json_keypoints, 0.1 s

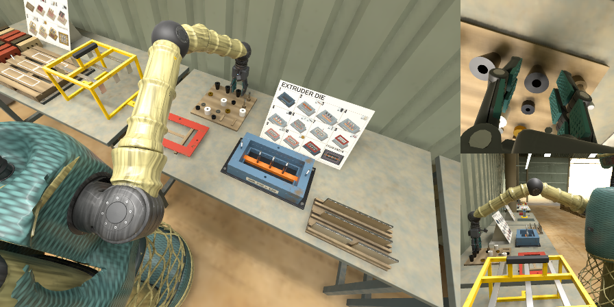R 956 -326 61, -1 -1 -100, -22 -98 1, 52. Base. Camera -53 -472 863, 57 9 -82, 23 -97 5
{"arm": {"points": [956.4, -325.6, 180.8, 963.4, -291.3, 60.5, 947.6, -361.3, 61.0]}, "base": [0.0, 0.0, 0.000]}

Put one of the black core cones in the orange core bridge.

{"arm": {"points": [956.2, -325.4, 177.7, 963.4, -291.1, 57.5, 947.6, -361.1, 57.9]}}
